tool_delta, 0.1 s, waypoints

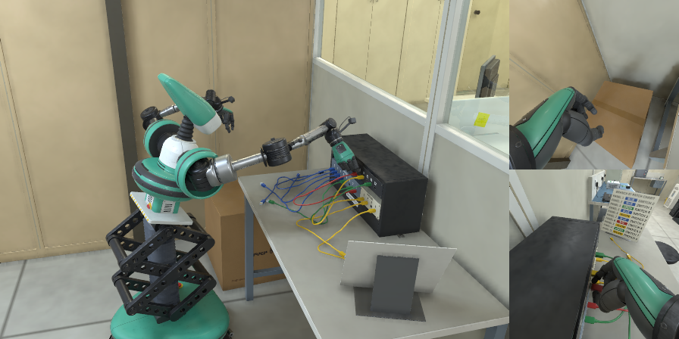R 430 819 1818, 51 85 9, 9 5 -99, 1, tips 4 41 120, 15 69 126, 6 45 62, -10 43 56, -22 42 50. L -122 814 2322, 21 98 -8, -36 0 -93, 14, tips 15 -27 124, 15 -68 126, 6 -43 74, -10 -40 66, -21 -39 59. Base. Camera 1776, 0 41 91, 100 0 0

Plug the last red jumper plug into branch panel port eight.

R500499501500500500502t499497500i500499499m500500500r500500500l500500500 L499499500500500500499t500500500i500500500m500500500r500500500l500500500 B500500500
